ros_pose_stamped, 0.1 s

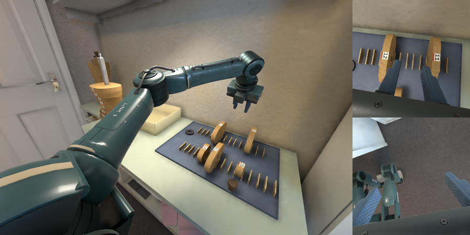R 300 -358 222, 0 0 -100, 0 -100 0, 110. L 666 201 225, 52 10 -85, 1 -99 -11, 35. Base. Head 42 26. Camera 97 61 429, 67 60 -44, 67 -74 0
right_pose: {position: {x: 0.3004, y: -0.3583, z: 0.2217}, orientation: {x: 1.000, y: 0.000, z: 0.000, w: 0.001}}
right_gripper: {position: 0.1100}
left_pose: {position: {x: 0.6658, y: 0.2006, z: 0.2254}, orientation: {x: -0.962, y: 0.009, z: -0.268, w: 0.055}}
left_gripper: {position: 0.0353}
base: {forward: 0.0000, left: 0.0000, turn_left: 0.000}
head: {pan: 0.734, tilt: 0.453}

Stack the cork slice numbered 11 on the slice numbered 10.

right_pose: {position: {x: 0.3005, y: -0.3583, z: 0.2217}, orientation: {x: 1.000, y: 0.000, z: 0.000, w: 0.001}}
left_pose: {position: {x: 0.6932, y: 0.1656, z: 0.1989}, orientation: {x: -0.964, y: -0.017, z: -0.264, w: 0.035}}
head: {pan: 0.732, tilt: 0.454}
